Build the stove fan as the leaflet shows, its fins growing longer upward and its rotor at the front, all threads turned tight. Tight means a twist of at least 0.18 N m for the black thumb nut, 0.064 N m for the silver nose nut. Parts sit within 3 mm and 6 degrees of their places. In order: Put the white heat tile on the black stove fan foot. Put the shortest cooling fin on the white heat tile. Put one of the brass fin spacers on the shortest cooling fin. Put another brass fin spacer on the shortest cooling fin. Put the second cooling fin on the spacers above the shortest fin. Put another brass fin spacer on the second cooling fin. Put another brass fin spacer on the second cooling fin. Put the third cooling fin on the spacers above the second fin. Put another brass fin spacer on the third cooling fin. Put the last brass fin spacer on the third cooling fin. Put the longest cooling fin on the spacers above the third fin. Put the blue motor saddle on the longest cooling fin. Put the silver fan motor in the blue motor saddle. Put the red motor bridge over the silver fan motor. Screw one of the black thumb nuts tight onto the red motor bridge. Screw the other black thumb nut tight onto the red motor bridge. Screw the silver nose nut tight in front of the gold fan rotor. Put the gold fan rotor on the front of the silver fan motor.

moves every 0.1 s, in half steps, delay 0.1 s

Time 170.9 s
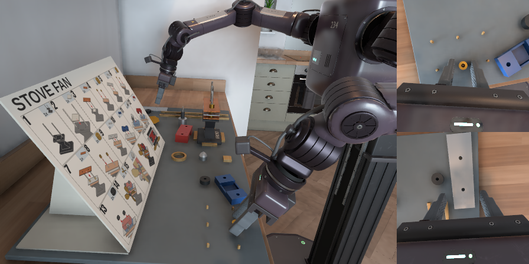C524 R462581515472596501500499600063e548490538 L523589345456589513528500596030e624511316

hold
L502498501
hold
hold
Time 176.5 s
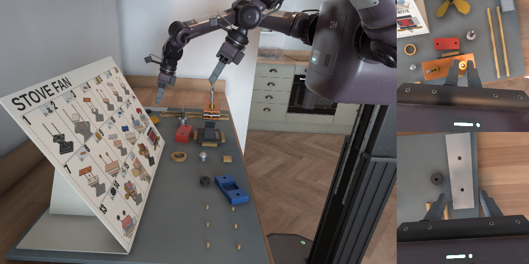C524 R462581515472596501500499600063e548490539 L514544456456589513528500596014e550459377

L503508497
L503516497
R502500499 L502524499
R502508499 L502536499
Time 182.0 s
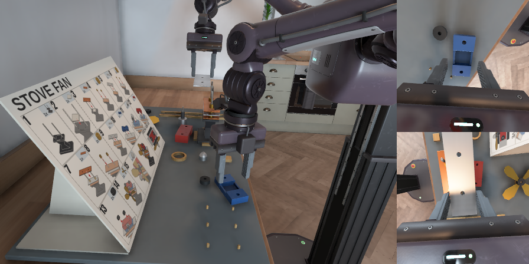C524 R507541457499596472400500504049e558462534 L525582373500600500594500534056e575486325

L502496507
hold
R503498503
hold
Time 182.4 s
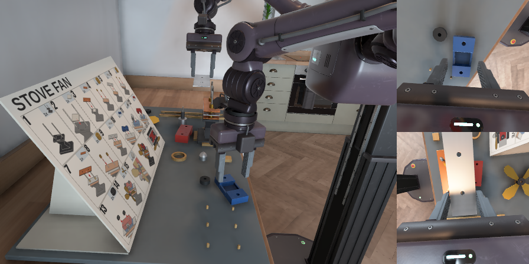C524 R506541458499596472400500504049e558462534 L525581374500600500594500534056e574486325

hold
R522500503
R541500502
R543500503
R533502502
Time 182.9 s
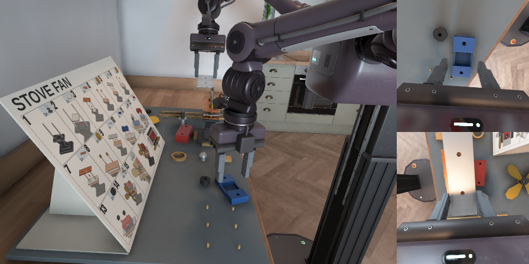C524 R510542458499596472400500504049e559462536 L524582374500600500594500534056e574486325

R519506499
R508510500500498500500
R504512501
R503512503
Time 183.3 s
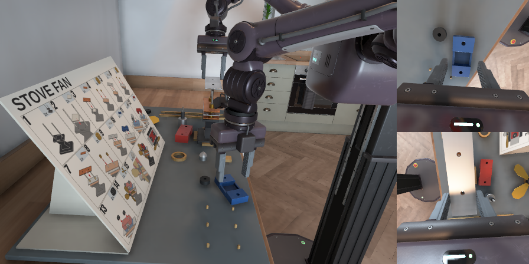C524 R515543458499596472400500503049e560463538 L525581374500600500594500534056e574486325

R503506503
hold
hold
hold
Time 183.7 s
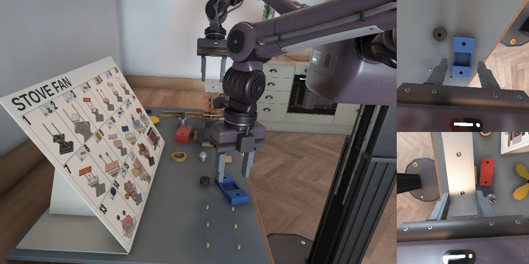C524 R515545458499596472400500503049e560464538 L525581374500600500594500534056e574486325

R501502502
R501508502
R501514502
R502520501 L501500502
R504526501 L502508501
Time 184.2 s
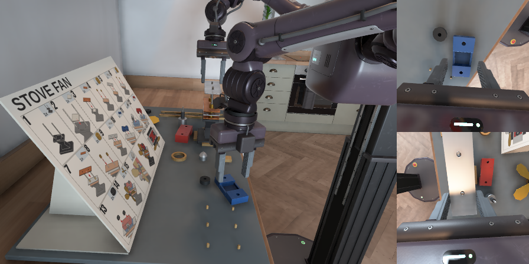C524 R515547458499596473400500503049e559465538 L525581374500600500594500534056e574486325

R503532503e491510495 L502520501
R501534502e491510495 L502530501
R502532501 L500536500
R503522503 L500528500e486522504
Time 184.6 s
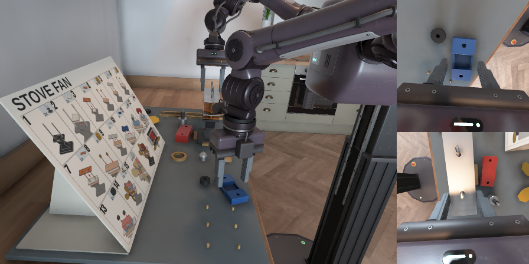C524 R515554458499596472400500503049e557467538 L524586374500600500594500534056e573487326

R503510503 L503514503e491522502
L503504503
R504500501
hold
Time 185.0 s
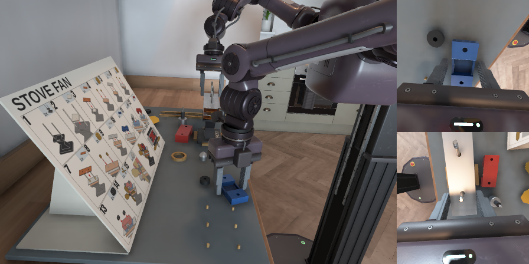C524 R515557458499596472400500503049e556468538 L524590374500600500594500534056e572491326

R501500502500500500514 L502498501500500500460
L502498501500500500460
L502498501500500500460
hold
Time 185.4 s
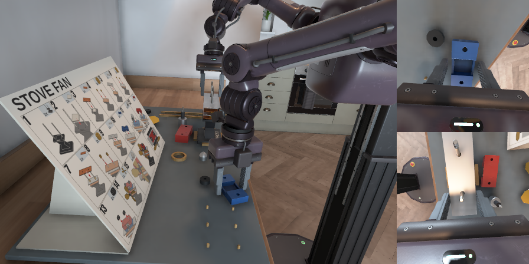C524 R515557458499596472400500503049e556468538 L524590374500600500594500534056e572491326

R504498501
L503498503500500500460
L503498503500500500490
L502498501500500500490
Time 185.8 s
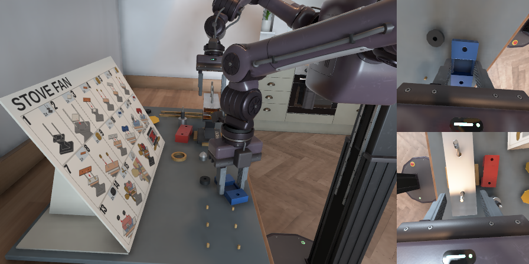C524 R515557458499596472400500503063e556468538 L524590374500600500594500534041e572491326

L502498501500500500490
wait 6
L504498501
hold
hold
hold
R503490505 L503488503
R501480511498504499500 L503474505
R499476518498514493500 L502450521500504500500
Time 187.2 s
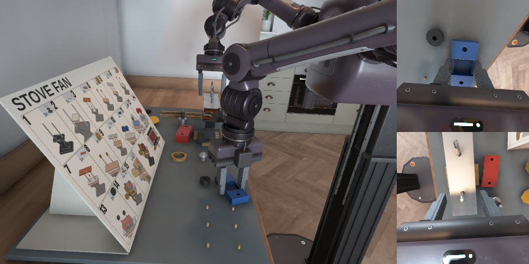C524 R515557458499596472400500503063e556468538 L524589374500600500594500534041e572490325

R498478527496528486500 L500428540500508500500
R493486531494544477500 L499414558498510499500
R490496533494556471500 L499408573500512500500e467446540
R486500531493560469500 L497408579500514500500e470426550
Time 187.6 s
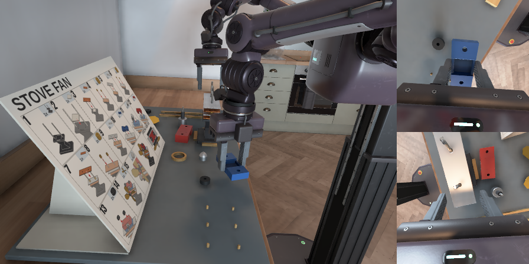C524 R514552462503595469403511524063e559469542 L524575381500600500595500530041e570485328

R486502527495558467473 L498412581500514500500e474416559
R484504524498558466500 L500416584500514500500e474424565
R481506521498558464500 L501422588500514500500e478426573
R478508516500558465500 L499432594500512500500e476438578
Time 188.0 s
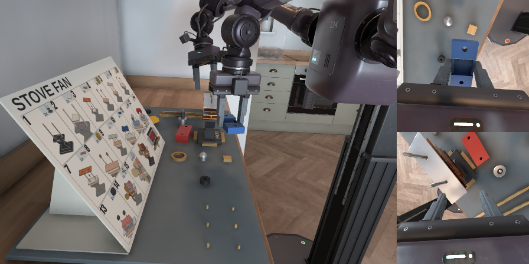C524 R510553469511592462430534562061e558475546 L524556399500600500598500519041e565468340

R476510510501556463500 L497440599500512500500e475450582
R475514505501556461500 L497452606502514499500e479452590
R477516499503554461500 L498464610502514501500e479460596
R478518496506554460500 L499480613502514501500
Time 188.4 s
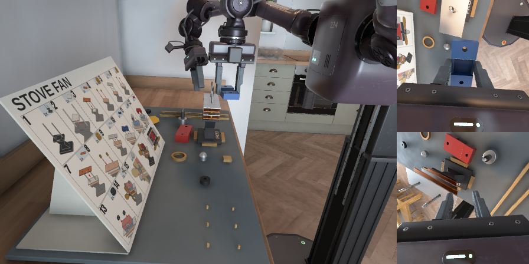C524 R504556471520587455475548584036e554481544 L523543421500600500600500509041e561455358

R479518494508552459500 L499494606500514500500
R479520494509552457500 L500502584500510500500
R480520492509552457500 L500506556502506501500
R481522492511550455500e472514448 L501504525
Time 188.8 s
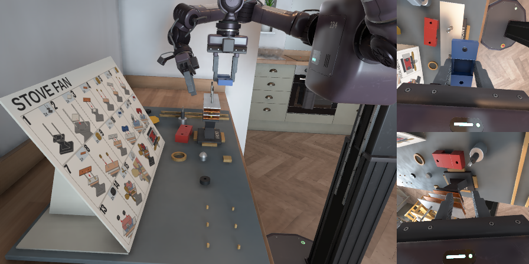C524 R499560471528582450527543586036e548487537 L523541444500600499600500500041e555452378

R483522493513548456500e474510442
R483520495515548457500e475516438
R485522500515544457500e475520432
R489516501510534466500e483518440
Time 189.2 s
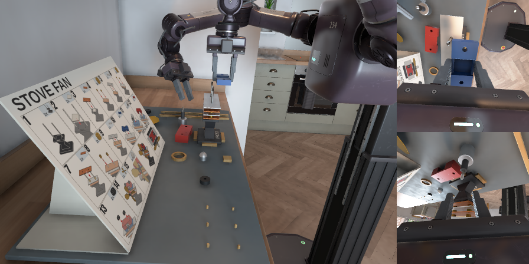C524 R494565470536575445569519570036e543490527 L522542447500600500600500499041e554453380

R494510500507522477500e487512459
R499504502503512489500
hold
hold
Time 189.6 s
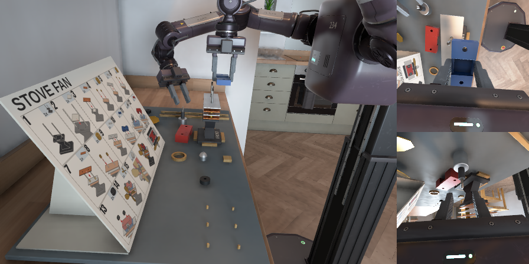C524 R491568470540571442582500557036e540493519 L522542448500600500600500499041e555453381

hold
hold
hold
R506500495
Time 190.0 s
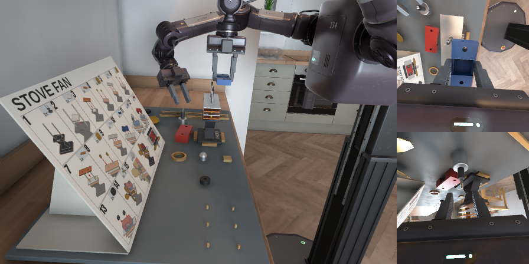C524 R491568470539571442583500556036e540493520 L522542447500600500600500499041e555453381

R508500494 L501498496
hold
L503498497
hold
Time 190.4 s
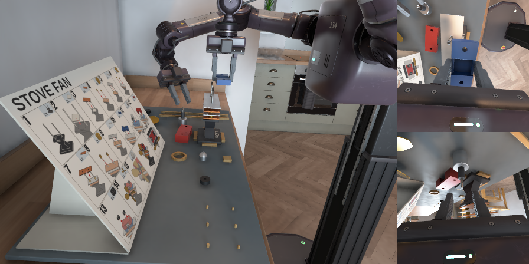C524 R491568470539571442583500556036e540493520 L522542447500600500600500499041e555453380

hold
L485498500
L469500499
L469502499
L475504499
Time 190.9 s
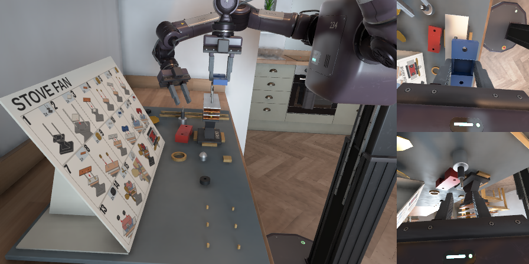C524 R492568470539571442583500556036e540493520 L519542447500600500600500498041e554454382

L488506498
L498508499
L502510499
L502510499
